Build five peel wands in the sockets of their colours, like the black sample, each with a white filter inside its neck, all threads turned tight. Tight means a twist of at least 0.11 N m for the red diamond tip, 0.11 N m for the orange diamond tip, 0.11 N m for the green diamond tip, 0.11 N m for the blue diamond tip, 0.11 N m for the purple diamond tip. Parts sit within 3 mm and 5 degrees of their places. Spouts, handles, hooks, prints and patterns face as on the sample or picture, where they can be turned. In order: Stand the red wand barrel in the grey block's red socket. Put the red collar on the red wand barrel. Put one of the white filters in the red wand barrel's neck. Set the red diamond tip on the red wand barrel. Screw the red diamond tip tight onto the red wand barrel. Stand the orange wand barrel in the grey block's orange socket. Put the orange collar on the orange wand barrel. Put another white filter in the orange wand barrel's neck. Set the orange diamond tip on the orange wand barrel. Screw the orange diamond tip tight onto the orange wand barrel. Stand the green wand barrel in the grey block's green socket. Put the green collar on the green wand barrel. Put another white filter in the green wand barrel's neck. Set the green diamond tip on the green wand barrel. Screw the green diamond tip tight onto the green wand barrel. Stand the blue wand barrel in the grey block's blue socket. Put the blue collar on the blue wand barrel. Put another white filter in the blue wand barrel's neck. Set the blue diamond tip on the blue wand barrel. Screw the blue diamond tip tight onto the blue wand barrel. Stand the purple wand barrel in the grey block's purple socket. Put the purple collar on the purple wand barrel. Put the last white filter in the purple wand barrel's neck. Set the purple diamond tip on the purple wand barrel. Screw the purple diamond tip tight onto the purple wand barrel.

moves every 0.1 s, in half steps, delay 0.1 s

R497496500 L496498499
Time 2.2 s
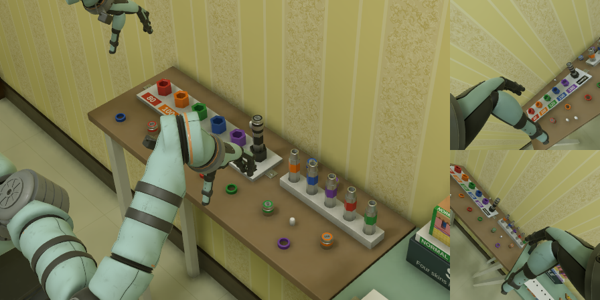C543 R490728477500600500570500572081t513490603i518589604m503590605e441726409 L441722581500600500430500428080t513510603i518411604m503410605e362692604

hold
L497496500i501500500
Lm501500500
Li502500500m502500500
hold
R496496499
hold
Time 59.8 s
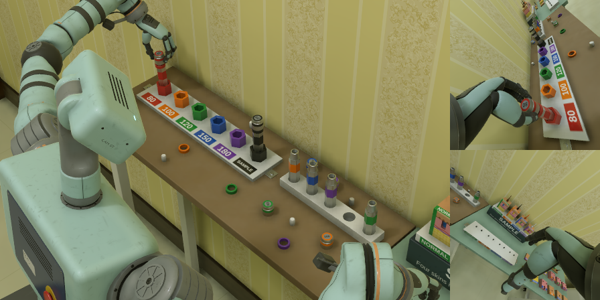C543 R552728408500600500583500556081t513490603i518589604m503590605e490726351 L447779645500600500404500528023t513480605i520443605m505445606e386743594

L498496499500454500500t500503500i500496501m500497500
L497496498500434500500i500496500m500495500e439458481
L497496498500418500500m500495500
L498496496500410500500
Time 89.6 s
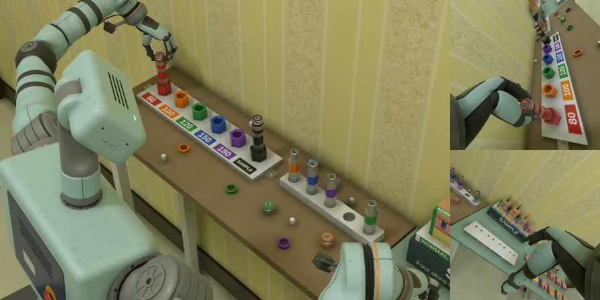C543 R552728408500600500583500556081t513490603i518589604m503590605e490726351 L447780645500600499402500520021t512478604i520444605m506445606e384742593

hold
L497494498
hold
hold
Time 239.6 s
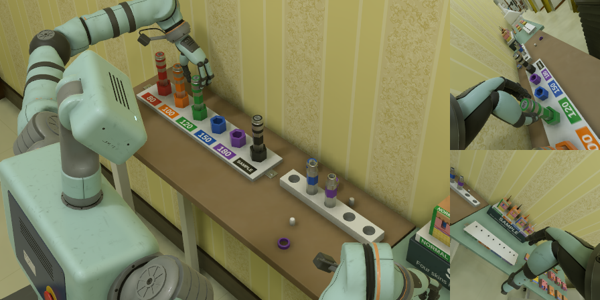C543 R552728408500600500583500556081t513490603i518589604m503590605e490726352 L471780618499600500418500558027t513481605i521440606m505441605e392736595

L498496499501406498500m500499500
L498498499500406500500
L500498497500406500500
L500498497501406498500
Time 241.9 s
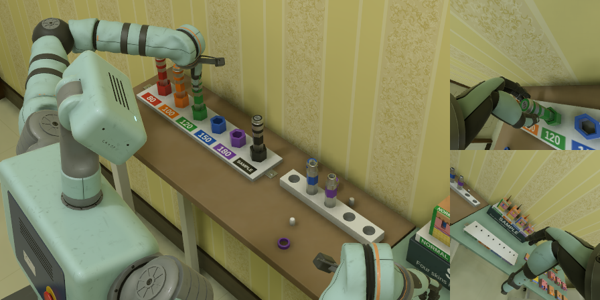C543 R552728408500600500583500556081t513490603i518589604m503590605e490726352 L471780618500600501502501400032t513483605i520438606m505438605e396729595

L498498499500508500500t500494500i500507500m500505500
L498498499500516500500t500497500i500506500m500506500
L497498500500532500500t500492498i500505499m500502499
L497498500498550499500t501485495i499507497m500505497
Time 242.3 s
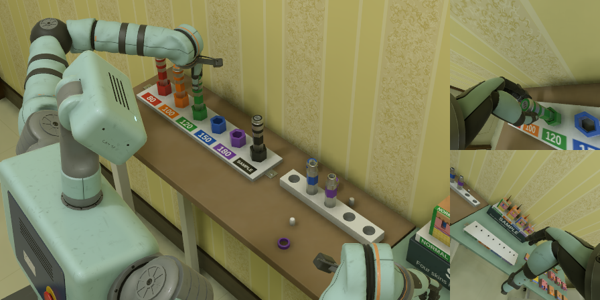C543 R552728407500600500583500556081t513490603i518589604m503590605e490726352 L471780618500600501495501400022t513479605i520444606m506445606e394728595

L496498499498572499500t502479493i499509496m499507496
L497498498498592499500
L498496499500600500500i498511497m499509497
L497496500500602500500m500509497
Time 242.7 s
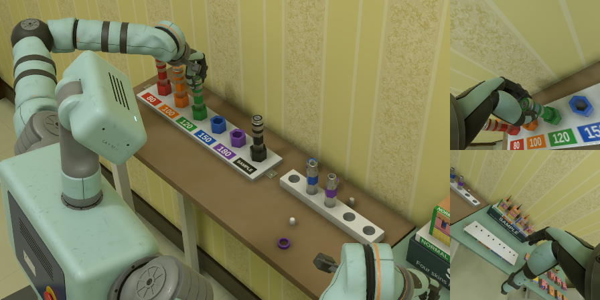C543 R552728407500600500583500556081t513490603i518589604m503590605e490726352 L471780618500600500446499416019t513477604i520445605m505446605e384727592

L497498500498602499500
L499498502500602497500
L499496502500602497500
L498496499498602499500
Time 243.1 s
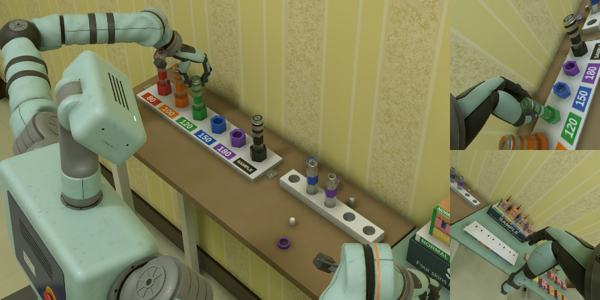C543 R552728407500600500583500556081t513490603i518589604m503590605e491726352 L471780618499600501403499477019t513477604i520445606m505446605e379726591

L498496499498602499500
L498496499498600499500
L500496497500590500500
L498496496500578500500t498481494i499512496m500508497e577518508
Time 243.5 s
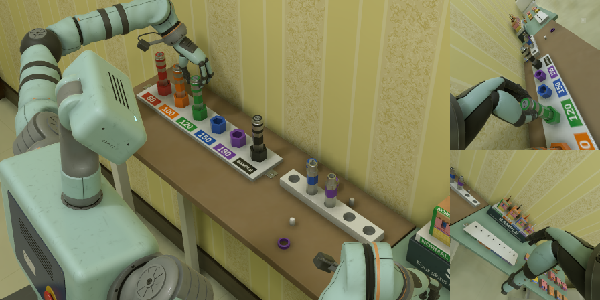C543 R552728408500600500583500556081t513490603i518589604m503590605e490726352 L471780619500600500410500543019t514477604i520444606m505446605e390736595

L497496498502562501500
L494496498502550501500
L495496496502540501500t495482494e548518499
L495496496502530501500e540528497
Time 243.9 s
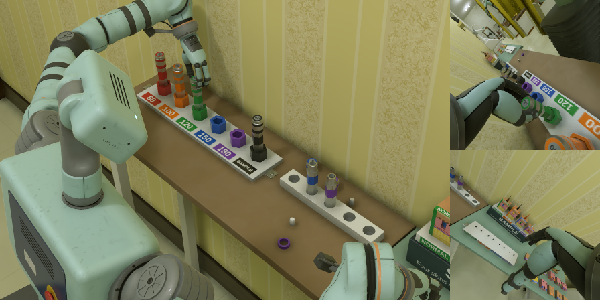C543 R552728408500600500583500556081t513490603i518589604m503590605e490726351 L471780619501600499448501585018t516477604i520444606m504447605e404739596

L492496497500520503500
L492498497500512503500e520514497
Lt494482494i499514496m501505498e511514498
L491496498
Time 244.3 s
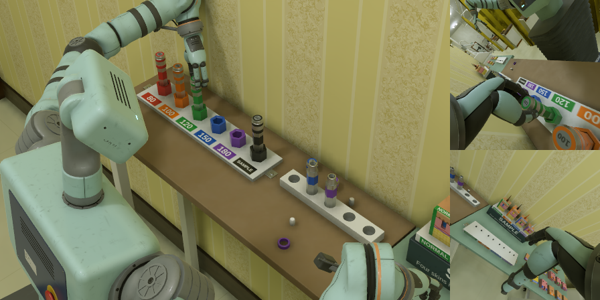C543 R552728408500600500583500556081t513490603i518589604m503590605e490726351 L472780619501600499463501593018t516477604i520443606m504448605e410743595

hold
hold
L491498498502498501500t496487496i498511497m500504498
Lt498495499i499504499m500501499
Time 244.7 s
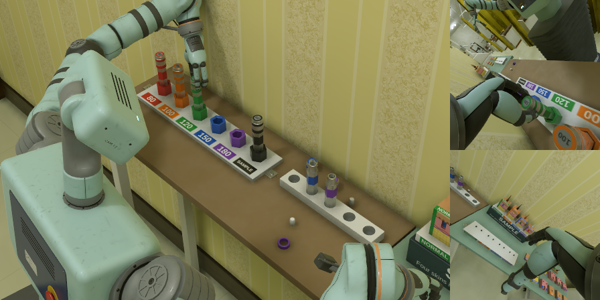C543 R552728408500600500583500556081t513490603i518589604m503590605e490726351 L472780619500600500463501593018t515476604i521443606m505448605e410744595

L491498498500498500500t500501500i500499500m500499500
Li501499500
L494496498t500502500i501498500m500498500
Lt500502500i500498500m500498500
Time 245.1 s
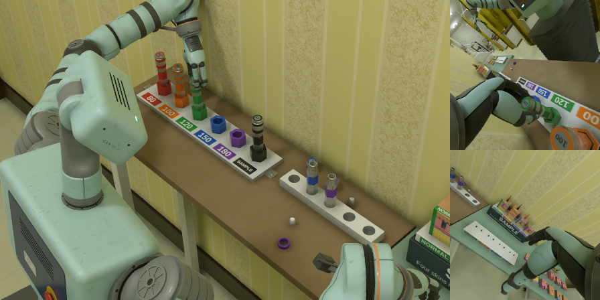C543 R552728407500600500583500556081t513490603i518589604m503590605e490726351 L471780619501600500462501592022t515479604i521442606m504446605e409744595

L498492499502502501500t500505500i500495500m500493500
L498484499t499510500i500491500m501485500e511502498
L498472496500494500500t498514500i500487499m501482500e502496501
L500464493500484500500t498511500i499490499m501488500e489490502
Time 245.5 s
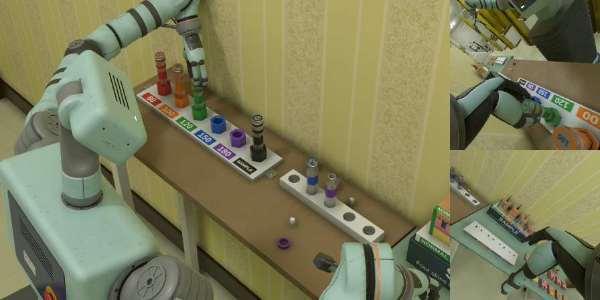C543 R552728408500600500583500556081t513490603i518589604m503590605e490726352 L471778619500600500462500593037t515485605i521435606m505436605e410744595

L515462481500474500500e486494502
L529466465500468500500e482498501
L547476445500466500500
L559484432498464499500
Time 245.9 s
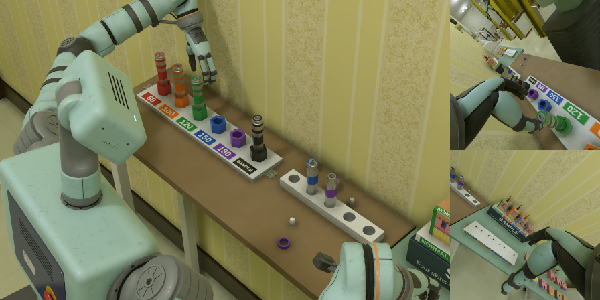C543 R552728408500600500583500556081t513490603i518589604m503590605e490726351 L475771613500600501444499583053t513494605i520427605m505428605e406742596

L565488424498464499500i500501500
L568494421498464499500
L568498421498464499500
L568500421500464497500
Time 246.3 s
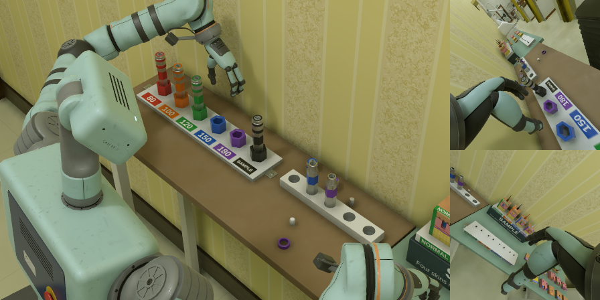C543 R552728408500600500583500556081t513490603i518589604m503590605e490726352 L488769599499600500426499567054t513494605i520428605m506428605e406744596

L568502421500464497500
L566504422498464499500
L568502421498466499500
L568504421501466498500
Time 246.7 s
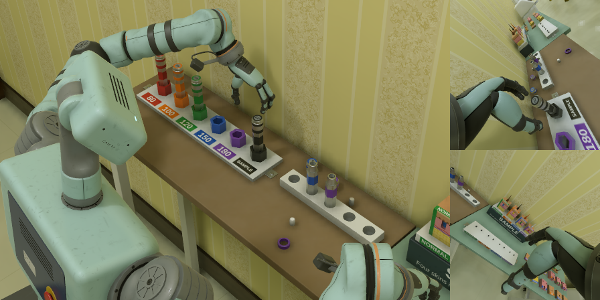C543 R552728407500600500583500556081t513490603i518589604m503590605e490726352 L503770582499600500411500545054t513494605i520428605m506428605e413745595

L568506421501464498500
L566506422500464497500
L566508422500464497500
L566510422500464500500
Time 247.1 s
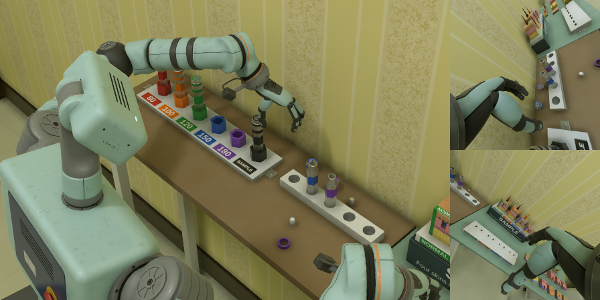C543 R552728407500600500583500556081t513490603i518589604m503590605e490726352 L520772563500600500401500517054t513494605i520428605m506428605e427744592

L560510430500464500500
L552510439501466498500
L537512455501470498500
L525512471501476498500
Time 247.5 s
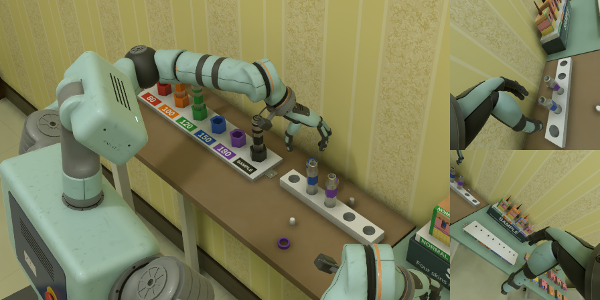C543 R552728407500600500583500556081t513490603i518589604m503590605e490726352 L533775548500600500400500491054t513494605i520428605m506428605e444742584

L511510486501484498500
L502508494501492498500
L498506499500496500500
L497500500
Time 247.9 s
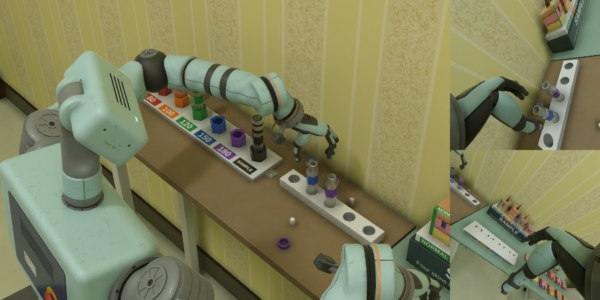C543 R552728407500600500583500556081t513490603i518589604m503590605e490726352 L536777545500600500402500480054t513494605i520428605m506428605e449742580

hold
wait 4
L496496502
hold
hold
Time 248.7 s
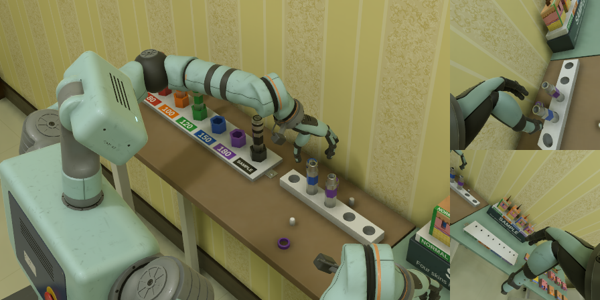C543 R552728407500600500583500556081t513490603i518589604m503590605e490726352 L536777545500600500402500480054t513494605i520428605m506428605e450742580

hold
L497512500t500494500i500506500m500506500
L496528502t500489500i500512500m500511500
L494544501498500499500t500488500i500512500m500512500
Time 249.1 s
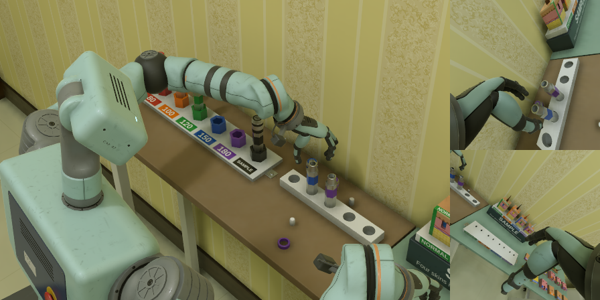C543 R552728407500600500583500556081t513490603i518589604m503590605e490726352 L536780545500600500402500480049t513492605i520431605m506430605e449743580

L494554501t500489500i500512500m500512500
L494552501t500490500i500512500m500512500
L496544499t500490500i500511500m500512500
L498532499t500490500i500505500m500505500
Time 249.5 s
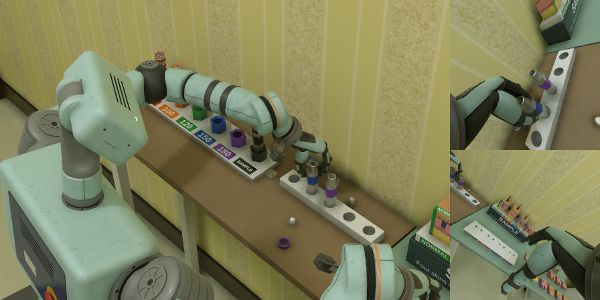C543 R552728407500600500583500556081t513490603i518589604m503590605e490726352 L535790545500600500402500480024t513480605i520444605m506443605e448750580

L497518500t500500499i500501500
L497508500t500497498i499504498m500500499
L497502500t501493497i499507497m500502498
Lt501491498i499507498
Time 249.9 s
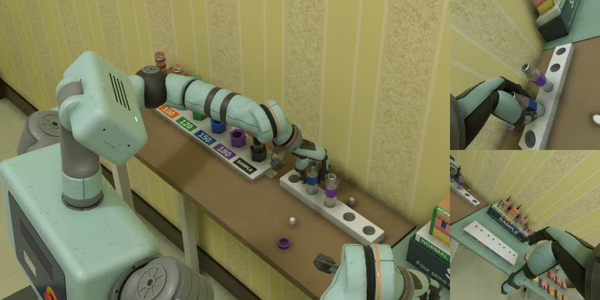C543 R552728407500600500583500556081t513490603i518589604m503590605e490726352 L535795545500600500402500480017t513477604i520447606m505449605e448753579

Lm500503499
hold
Li499507498
Lt502492498
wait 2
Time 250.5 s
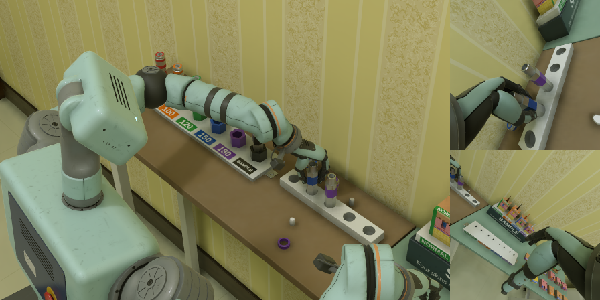C543 R552728407500600500583500556081t513490603i518589604m503590605e490726352 L535795545500600500402500480015t512476604i520447606m506450604e448753579

L497490500
L497482500
L497466500
L494450501
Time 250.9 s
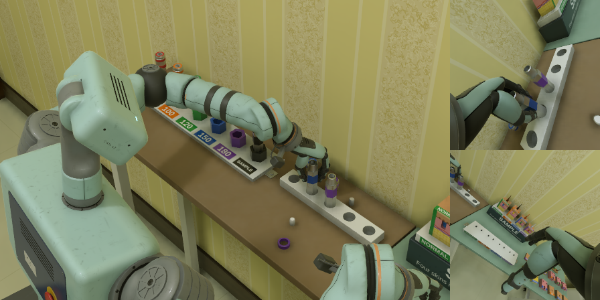C543 R552728407500600500583500556081t513490603i518589604m503590605e490726352 L535794545500600500402500480015t513476604i521447605m506450604e448752580

L488434506
L476424515
L454432531
L432446544
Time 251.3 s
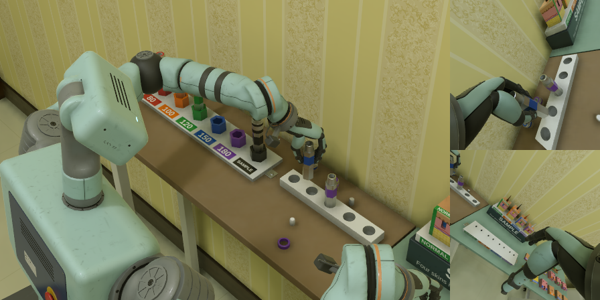C543 R552728407500600500583500556081t513490603i518589604m503590605e490726352 L533781547500600500402500480015t513476604i521447605m506450604e446745582

L418462555t502492498i498508498m500501500
L411474561
L410484565
L411492568
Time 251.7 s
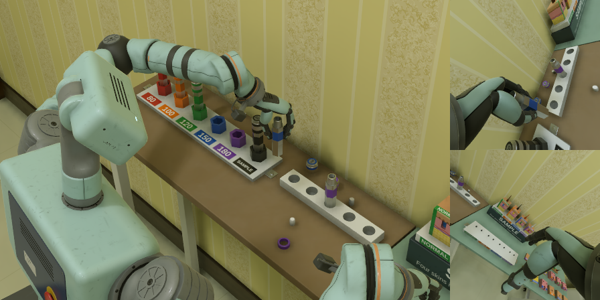C543 R552728407500600500583500556081t513490603i518589604m503590605e490726352 L517772558501600500402501480015t513476604i520447606m506450605e430739591

L412496569
L414500573
L418504575
L422506579
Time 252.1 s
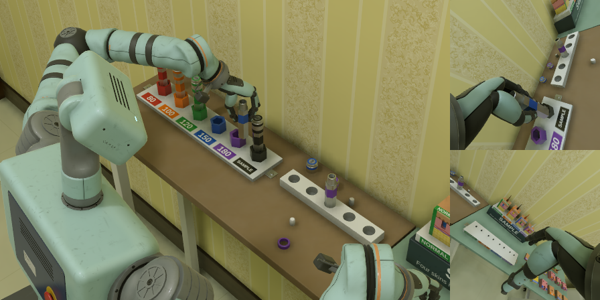C543 R552728407500600500583500556081t513490603i518589604m503590605e490726352 L496772575501600500402501480015t513476604i520447606m506450605e406736596

L429510584
L439516587
L460524585
L481530578
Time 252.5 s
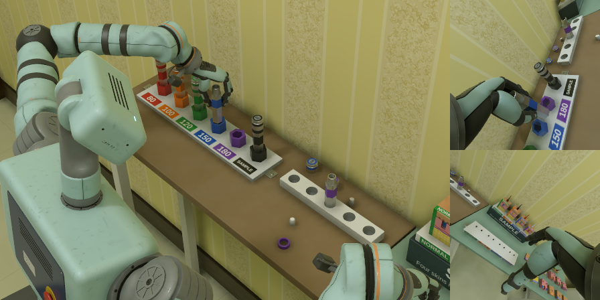C543 R552728407500600500583500556081t513490603i518589604m503590605e490726352 L484774591501600499402501480015t513476604i520447606m506450605e387732594

L496532558
L506528535
L506520515
L502512504
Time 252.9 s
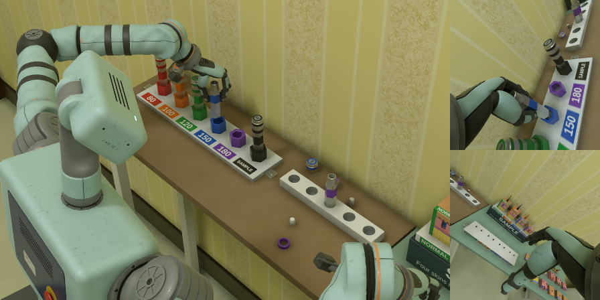C543 R552728408500600500583500556081t513490603i518589604m503590605e491726352 L482782605500600499402500480015t513476604i520447606m506450605e386735594

L500504500
hold
hold
hold
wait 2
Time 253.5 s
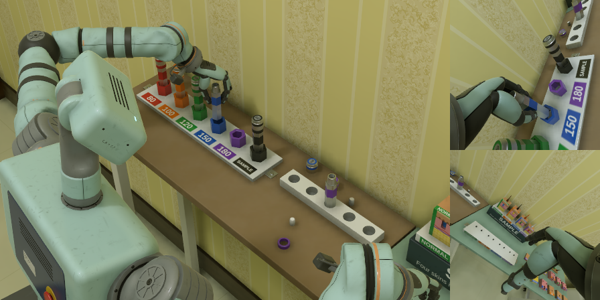C543 R552728408500600500583500556081t513490603i518589604m503590605e491726352 L483784605500600500402500480015t513476604i520447606m506450605e387736594

L498496496
hold
hold
hold
L499500502498494499500
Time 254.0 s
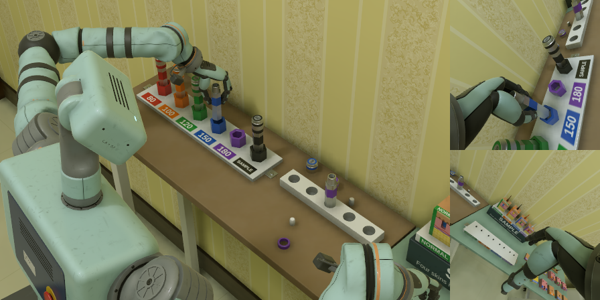C543 R552728408500600500583500556081t513490603i518589604m503590605e490726352 L483784605500600500402500480015t513476604i520447606m506450605e387736594

L500504503497484498500
L498506503497480498500
L498508503498482496500
L497510500500490497500
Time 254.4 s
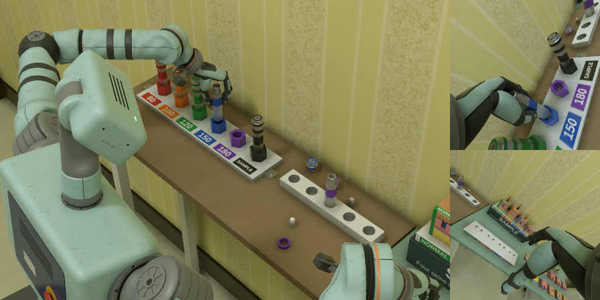C543 R552728408500600500583500556081t513490603i518589604m503590605e491726352 L483785606502600498404501471015t513476604i520447606m506450605e387736594

L497514500
L497518500
L498522499
L498522499
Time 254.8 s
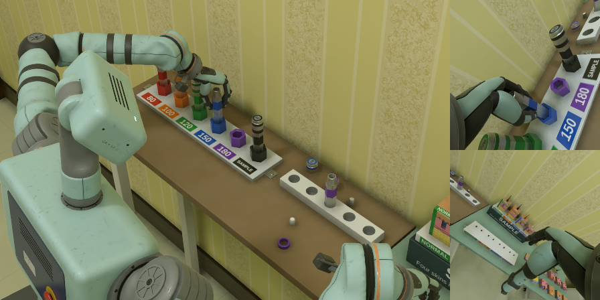C543 R552728408500600500583500556081t513490603i518589604m503590605e491726352 L483789606503600498406502466015t513476604i520447606m506450605e386738594

L498518499
L498512499t502492498m499500500
L498504499
L498500499
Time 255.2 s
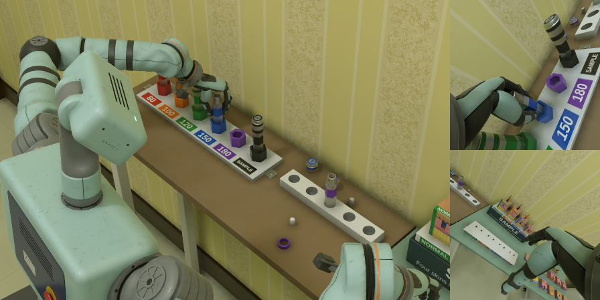C543 R552728408500600500583500556081t513490603i518589604m503590605e491726352 L483793606503600498406502466015t513476604i520447606m506450605e387740594

hold
Li499508497m500503499
hold
Lt502494499i499506498m500502499
L498500499500496500500t501498500i499502500m500499500
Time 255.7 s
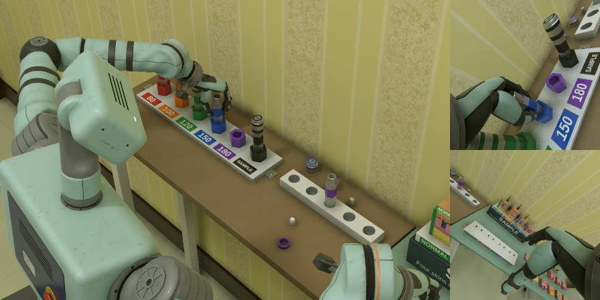C543 R552728407500600500583500556081t513490603i518589604m503590605e491726352 L483793606503600498406502466015t513477604i520447605m505451605e387740594

Lt499500500i500499501m500498501
L499498502500498500500t500501500i500498501m500497501
L499498502t500501500i500498500m500497501
Lt500502500i500497500m500496500
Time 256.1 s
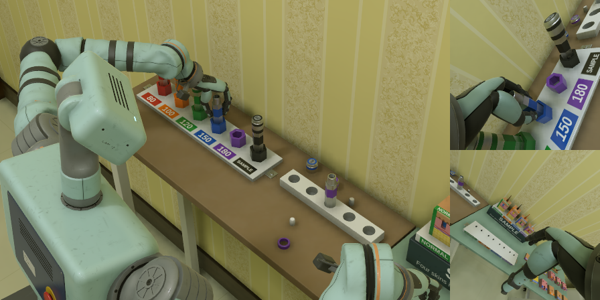C543 R552728407500600500583500556081t513490603i518589604m503590605e491726352 L483794606503600498407502465018t513478605i520446606m505450605e387740594

L498496499t500505500i500493500m500492500
L497490498500502500500t500512499i500488499m500487500
L498482499500504500500t500515500i500485499m500483500
L498470499t500511500m500486500
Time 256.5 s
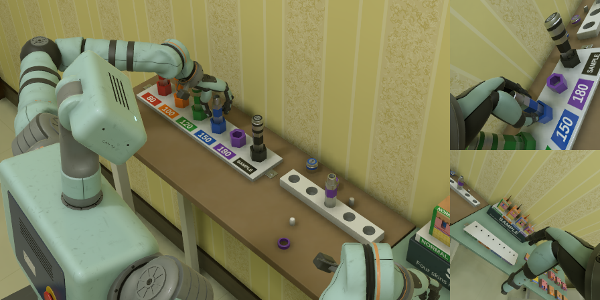C543 R552728408500600500583500556081t513490603i518589604m503590605e491726352 L483793606503600497406502465030t513483605i520439606m505442605e387740594

L497456500500502500500t500505500
L493434500500504500500m501497500
L486418502500504500500
L471424505500504500500
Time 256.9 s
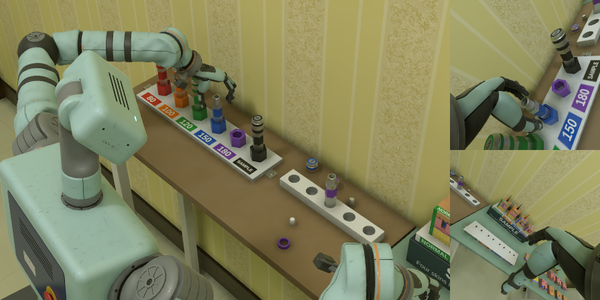C543 R552728408500600500583500556081t513490603i518589604m503590605e491726352 L483784606503600498406502467052t513493604i520428605m505428605e386735594

L454438511502504501500
L434460518502504501500
L416482521500506500500
L406502524
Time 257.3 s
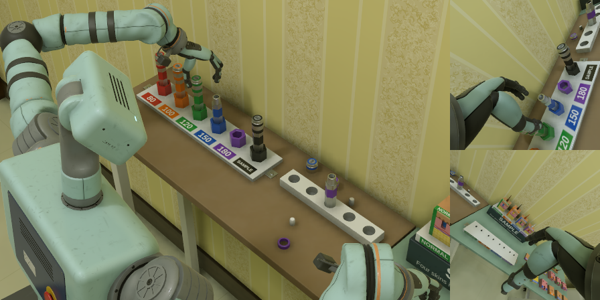C543 R552728407500600500583500556081t513490603i518589604m503590605e491726352 L473771609502600499405501470052t513493604i520428605m506428605e377726590

L403514525499504502500
L402524523500504503500
L405532523502504501500
L407538523502506501500
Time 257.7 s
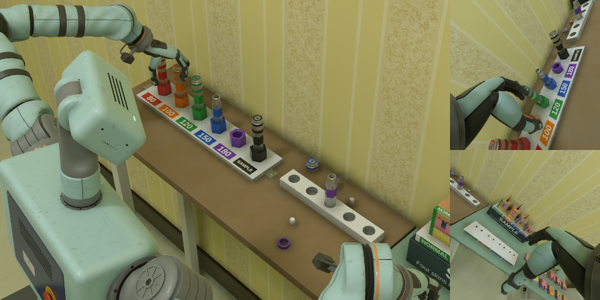C543 R552728408500600500583500556081t513490603i518589604m503590605e491726352 L452774614502600498404501473052t513493604i520428605m506428605e366711580

L409540524
L409546524500504503500
L413550522502506501500
L427554517502506501500e483520499
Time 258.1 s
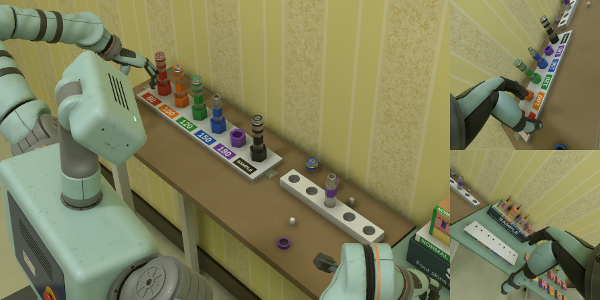C543 R552728408500600500583500556081t513490603i518589604m503590605e491726352 L433784620501600499403501476052t513493604i520428605m506428605e361706574

L442554514502504501500e485530506
L462546507500504503500
L480536503500504503500
L493524500
